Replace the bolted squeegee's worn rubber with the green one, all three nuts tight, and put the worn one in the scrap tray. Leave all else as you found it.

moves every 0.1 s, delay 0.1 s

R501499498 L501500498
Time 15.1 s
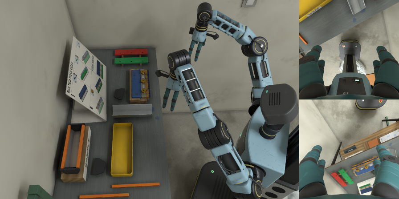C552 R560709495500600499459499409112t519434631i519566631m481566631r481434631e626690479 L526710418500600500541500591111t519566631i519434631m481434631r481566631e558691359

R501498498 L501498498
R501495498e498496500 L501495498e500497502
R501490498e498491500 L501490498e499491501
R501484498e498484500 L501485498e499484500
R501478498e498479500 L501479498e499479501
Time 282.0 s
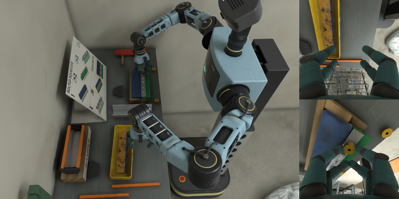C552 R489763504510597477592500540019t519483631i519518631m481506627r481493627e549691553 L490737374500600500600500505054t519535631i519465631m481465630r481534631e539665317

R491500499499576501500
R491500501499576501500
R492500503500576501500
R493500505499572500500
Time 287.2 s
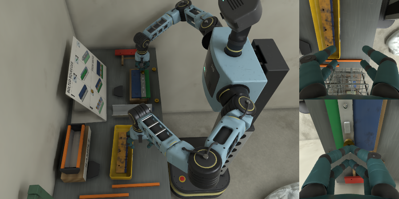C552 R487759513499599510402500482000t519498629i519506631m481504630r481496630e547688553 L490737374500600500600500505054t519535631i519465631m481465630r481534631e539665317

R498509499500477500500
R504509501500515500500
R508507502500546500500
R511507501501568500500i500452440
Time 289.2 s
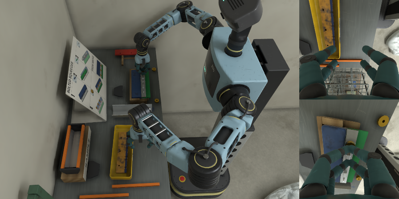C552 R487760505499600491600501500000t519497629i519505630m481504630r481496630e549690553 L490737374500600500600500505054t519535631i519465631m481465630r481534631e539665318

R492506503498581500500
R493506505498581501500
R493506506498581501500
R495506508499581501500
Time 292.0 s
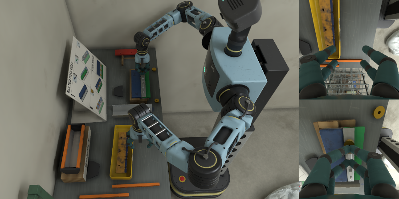C552 R489759504503600490597500525000t518496630i519506631m481505631r481495631e549691553 L490737374500600500600500505054t519535631i519465631m481465630r481534631e539665317

R509500507499421500500r500524485
R508500509500421500500
R506499510500421500500
R504499511500421499500
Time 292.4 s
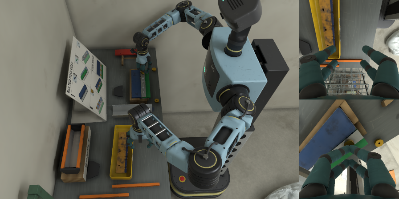C552 R491760507509600496541500591000t518496630i519506631m481505631r481495631e548690553 L490737374500600500600500505054t519535631i519465631m481465630r481534631e539665317

R501499511500420499500
R498500511500420499500
R495500510500420499500
R493500509500421499500
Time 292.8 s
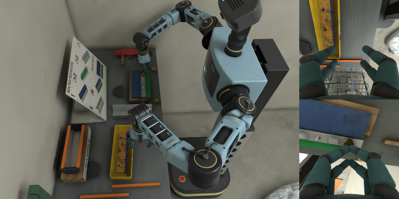C552 R491759510509599505454500589000t518496630i519506631m481505631r481495631e547690553 L490737374500600500600500505054t519535631i519465631m481465630r481534631e539665317

R492499507500421500500
R491499504500421500500
R490499502500421500500
R490500499500421500500
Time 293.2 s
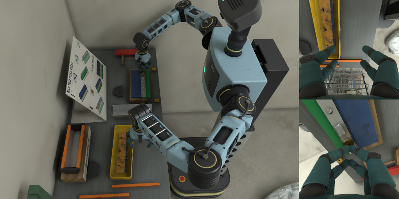C552 R488759513502599510402500519000t518496630i519506631m481505631r481495631e547689553 L490737374500600500600500505054t519535631i519465631m481465630r481534631e539665317

R491502498500434500500
R495507498500458500500
R500509500501494500500
R506507501500531500500
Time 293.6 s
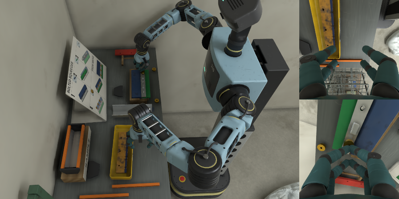C552 R485760512495599509411500454000t518496630i519506631m481505631r481495631e547689553 L490737374500600500600500505054t519535631i519465631m481465630r481534631e539665317

R510507502500558500500i500475485e497503498
R513507501500573500500e497503498
R513507500501579500500e497504498
R512507497501581499500e497505498
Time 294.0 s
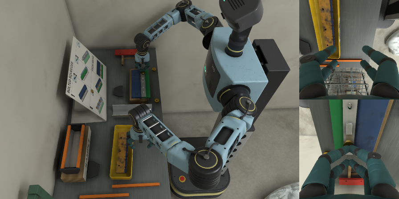C552 R488760512500600509401499511000t518496630i519505630m481505631r481495631e547689553 L490737374500600500600500505054t519535631i519465631m481465630r481534631e539665318

R511507495501581499500
R510507493501581499500
R508507492501581499500
R506507491500581499500
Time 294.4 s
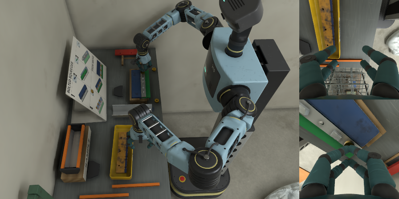C552 R491761510507600505447500585000t518496630i519505630m481505631r481495631e547690553 L490737374500600500600500505054t519535631i519465631m481465630r481534631e539665318

R503507490500581499500
R501507490500581498500
R499507490499581498500
R497507491499581498500
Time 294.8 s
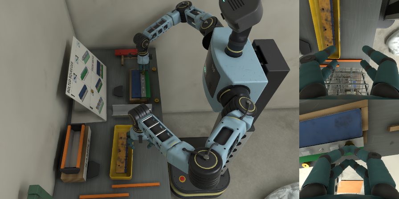C552 R491761507508600497534500594000t518496630i519505630m481505631r481495631e547691553 L490737374500600500600500505054t519535631i519465631m481465630r481534631e539665318

R495507492499581499500
R493507493499581499500
R492507495498581499500
R491506497498580500500
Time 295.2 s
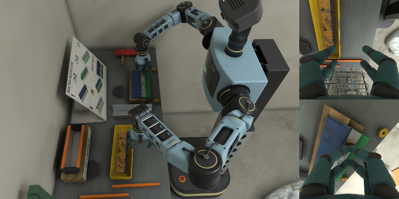C552 R488761505502600492595501532000t518496630i519505630m481505631r481495631e548691553 L490737374500600500600500505054t519535631i519465631m481465630r481534631e539665318

R491506500498580500500
R491506502498580500500
R491506504498581501500e501501500
R492506506498581501500
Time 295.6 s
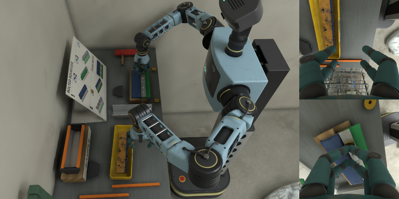C552 R485761505495600493584501446000t518496630i519505630m481505631r481495631e549692553 L490737374500600500600500505054t519535631i519465631m481465630r481534631e539665318

R494506508498581502500
R496507509499581502500
R498507510499581502500
R500507510500581502500
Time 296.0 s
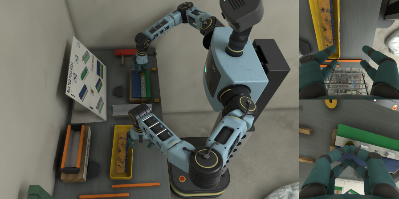C552 R484761508491600500510501401000t518495630i519505630m481505631r481495631e549692553 L490737374500600500600500505054t519535631i519465631m481465630r481534631e539665318

R501506509500568502500
R500506506500544502500
Rt500517491
hold
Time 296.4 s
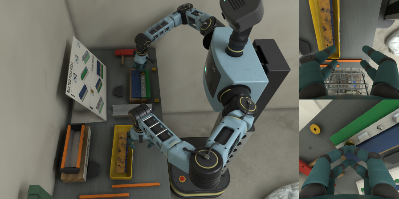C552 R484761511492600506445501416000t518495630i519505630m481505631r481495631e549694553 L490737374500600500600500505054t519535631i519465631m481465630r481534631e539665318

hold
hold
R497501498500476501500
R496497494500451501500
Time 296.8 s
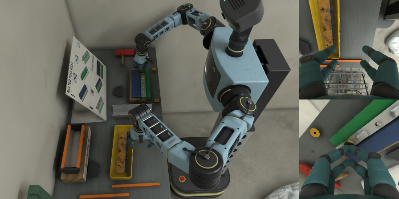C552 R484761511492600506443500418000t519495630i519505630m481505631r481495631e549694553 L490737374500600500600500505054t519535631i519465631m481465630r481534631e539665318

R497496491500431500500
R500496489500424500500
R504497489500422500500
R506498489500421501500
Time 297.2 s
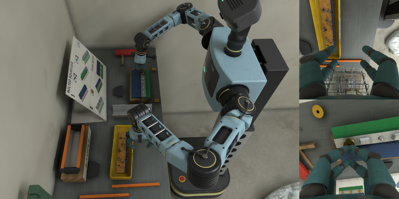C552 R483760508491600499513500401000t518496630i519506631m481505631r481495631e549692553 L489737374500600500600500505054t519535631i519465631m481465630r481534631e539665317

R508499490500421500500e498495501
R509500492500421500500
R510500494500421500500
R512500496500420499500
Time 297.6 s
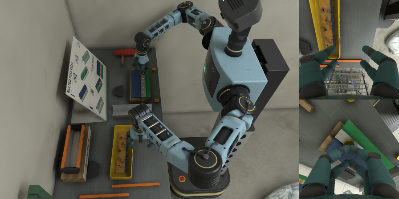C552 R485760504495600492586500448000t518496630i519506631m481505631r481495631e549691554 L490737374500600500600500505054t519535631i519465631m481465630r481534631e539665317

R513499499500420499500
R513499501500421499500
R512499504499421499500
R510500506499421499500
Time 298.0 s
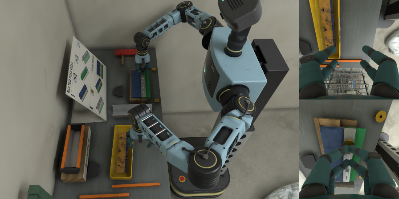C552 R489760504504600491594500535000t518496630i519506631m481505631r481495631e548691553 L490737374500600500600500505054t519535631i519465631m481465630r481534631e539665317

R508500508499421499500
R507500510500421500500
R505499511500420500500
R502499511500420500500
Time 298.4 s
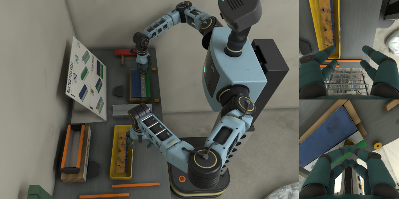C552 R492760507510599497532500595000t518496630i519506631m481505631r481495631e548691553 L490737374500600500600500505054t519535631i519465631m481465630r481534631e539665317

R499499511500421499500
R497500510500421499500
R495500509500421499500
R493499507500421500500
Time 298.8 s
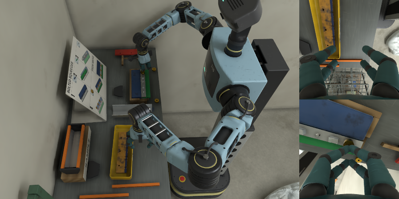C552 R491760511509599506445500584000t518496630i519506631m481505631r481495631e547690553 L490737374500600500600500505054t519535631i519465631m481465630r481534631e539665317

R491499506500421500500e499494501
R490499504500421500500
R490500501500420499500
R490501499500424500500
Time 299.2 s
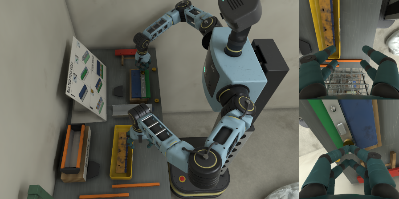C552 R488760513501599510400500510000t518496630i519506631m481505631r481495631e547689553 L490737374500600500600500505054t519535631i519465631m481465630r481534631e539665317

R493505498500445500500
R498509499500474500500
R504509500500514500500
R509507501500546500500
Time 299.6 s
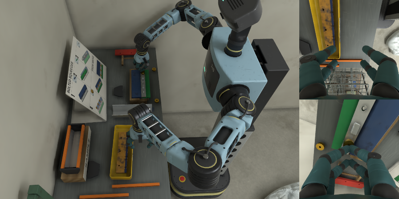C552 R485760512495599509411500455000t518496630i519506631m481505631r481495631e547688553 L490737374500600500600500505054t519535631i519465631m481465630r481534631e539664317

R512507501500568500500
R513507500501577500500
R512507498501580499500t500516492i500477487m500478487r500523486
R511507496501581499500t501512495i500483491m500484491r500517491
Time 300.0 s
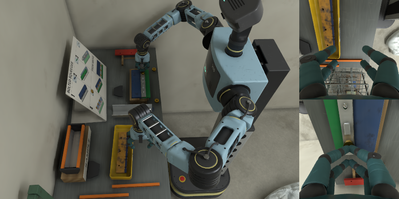C552 R488761512501600509403499524000t518496630i519505630m481505631r481495631e547690553 L490737374500600500600500505054t519535631i519465631m481465630r481534631e539665318

R510507494501581499500t501508497i500489495m500490495r500511495
R509507492501581499500t501506498i500492496m500492496r500508496
R506507490501581499500i500490496m500491496r500509496
R504507490500581499500t500507497i500489495m500489495r500511495
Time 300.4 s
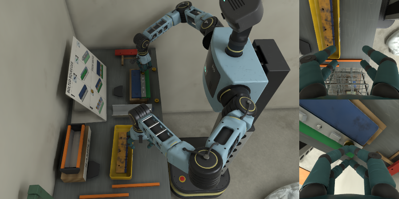C552 R491761510508600504458500591000t518496630i519506630m481506631r481494631e547691553 L490737374500600500600500505054t519535631i519465631m481465630r481534631e539665318

R501507490500581499500t500508497i500487495m500488494r500512494e501502500
R499507490500581499500t501509496i500486494m500487493r500513493e500501500
R497507491499581498500t501510496i500485493m500485493r500515492
R495507492499581499500i500483492m500484492
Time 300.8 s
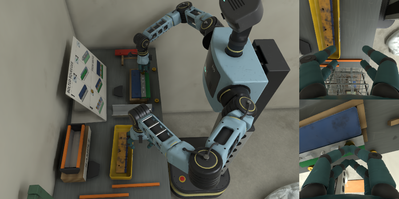C552 R491761506507600496545500589000t518496630i519506630m481506631r481495631e548691553 L490737374500600500600500505054t519535631i519465631m481465630r481534631e539665318

R493507493499581499500t500511495i500482491m500483491r500517491
R492507495499581499500t500512494i500481490m500482490r500518490
R491507497498581499500t500513494i500480490m500481490r500519489
R490507499498581500500t501514493i500479489m500480489r500520488
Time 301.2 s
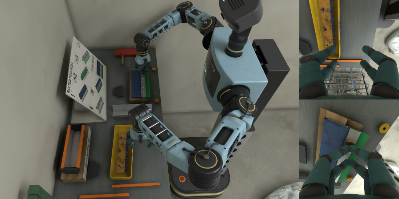C552 R488761504501600492598501520000t518496630i519506630m481506631r481495631e548691553 L490737374500600500600500505054t519535631i519465631m481465630r481534631e539665318

R490506502498581500500i500478488m500479488r500521488
R491506504498580501500t500515492i500477487m500478487r500522487
R492506506498580501500t500516492i500475486m500477486r500523486
R493506508498581501500t500516491m500476485r500524485
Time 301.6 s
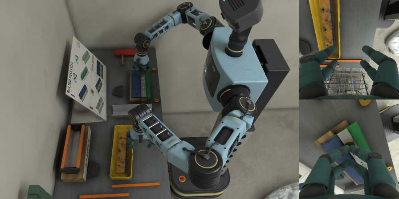C552 R485761505493600494577501436000t518496630i519506630m481505631r481495631e549692553 L490737374500600500600500505054t519535631i519465631m481465630r481534631e539665318

R495507509498581501500
R497506510499581502500
R500506511500581502500
R502506511500577502500e499503498
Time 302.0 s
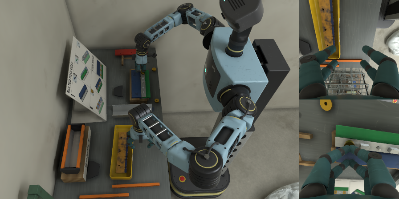C552 R483761508491600501498501400000t518496630i519506630m481505630r481495631e549694553 L490737374500600500600500505054t519535631i519465631m481465630r481534631e539665318

R502506508500556502500
R501506505500532502500
hold
hold
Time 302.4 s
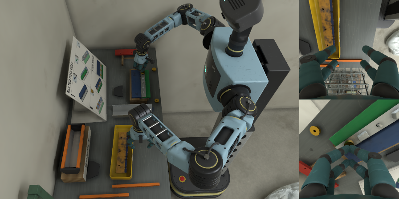C552 R484761511492599506443500418000t518496630i519505630m481505630r481495631e549694553 L490737374500600500600500505054t519535631i519465631m481465630r481534631e539664318

hold
hold
R497501497500476500500
R496497494500451500500
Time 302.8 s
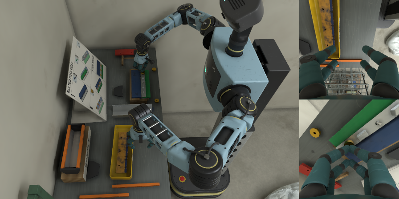C552 R484761511492599506442500418000t518496630i519505630m481505630r481495631e549694553 L490737374500600500600500505054t519535631i519465631m481465630r481534631e539664318

R497496491500431500500
R500496489500424501500i500475485
R504497488500421501500
R506498488500421500500
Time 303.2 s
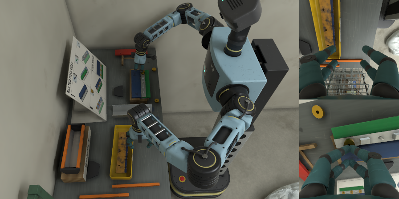C552 R483760508490600499512500401000t518496630i519506631m481505630r481495631e550692553 L489737374500600500600500505054t519535631i519465631m481465630r481534631e539664317

R508499490500421500500
R509500492500421500500
R510500494500420500500
R512499496500420500500
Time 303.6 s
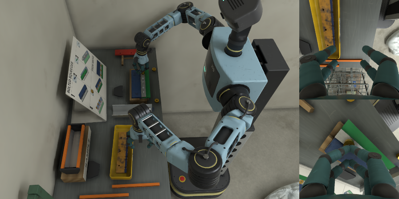C552 R485760504495599491585500447000t518496630i519506631m481505630r481495631e549691553 L490737374500600500600500505054t519535631i519465631m481465630r481534631e539664317

R513499499500420499500
R513499501500421499500
R512500504500421499500
R510500506500421499500
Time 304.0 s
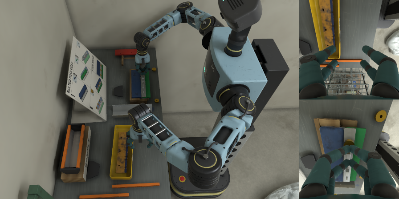C552 R489760504504600491594500534000t518496630i519506631m481505630r481495631e549691553 L490737374500600500600500505054t519535631i519465631m481465630r481534631e539664317

R509500508500420499500
R507499509499420499500
R505499511499420499500e495496499
R502500511500421499500
